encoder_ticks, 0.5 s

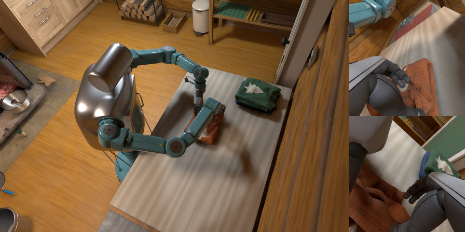R joints 81 12 -69 70 66 -69 -1, 600 -5 76, -6 -12 -99, 59 80 -13, 58, tips 15 10 124, 21 83 125, 4 83 125. L joints 73 33 -67 90 102 -65 -47, 486 49 78, -8 -16 -98, 6 99 -16, 59, tips 15 -10 125, 21 -84 126, 4 -83 126. Torso joints 246. Base. Camera 479 -741 1223, -9 55 -83, 99 0 -11
2973,2187,1259,2843,2798,1268,2033,58,15,10,124,21,83,125,4,83,125,2877,2421,1287,3074,3211,1304,1515,59,15,-10,125,21,-84,126,4,-83,126,246,0,0,2048

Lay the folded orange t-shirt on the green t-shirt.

2945,2218,1291,2893,2784,1282,2037,58,15,10,124,21,84,125,4,83,125,2903,2410,1267,3093,3174,1297,1553,58,15,-10,125,21,-84,126,4,-84,126,245,0,0,2048
